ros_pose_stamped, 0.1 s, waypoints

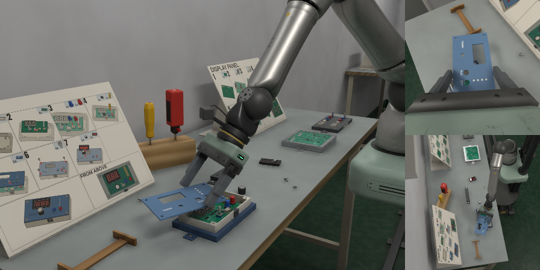R 349 566 78, 29 55 -78, 91 -41 4, 91. Base. Camera -91 1180 422, 55 -79 -28, -82 -57 0
pose: {position: {x: 0.3489, y: 0.5657, z: 0.0779}, orientation: {x: -0.789, y: -0.518, z: -0.289, w: 0.162}}
gripper: {position: 0.0911}
base: {forward: 0.0000, left: 0.0000, turn_left: 0.000}

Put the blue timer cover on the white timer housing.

pose: {position: {x: 0.3388, y: 0.5101, z: 0.0779}, orientation: {x: -0.702, y: -0.627, z: -0.255, w: 0.222}}
gripper: {position: 0.0812}
